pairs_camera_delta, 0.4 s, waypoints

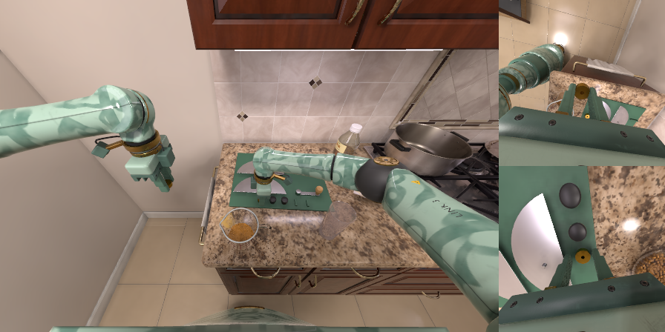R 49 128 668, -1 71 70, -1 70 -71, 38. L -224 46 451, 0 70 71, 1 -71 70, 24. Base. Head 0 45. Camera 594, 0 -71 -71

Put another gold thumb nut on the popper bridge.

R: position x=-1 y=+6 z=+6 rotation rx=+0.2 ry=+0.0 rz=-0.2 | L: position x=-1 y=+0 z=+0 rotation rx=+0.0 ry=+0.1 rz=-0.1 grip=-24 | base forward=+0 left=+0 turn_left=+0.0
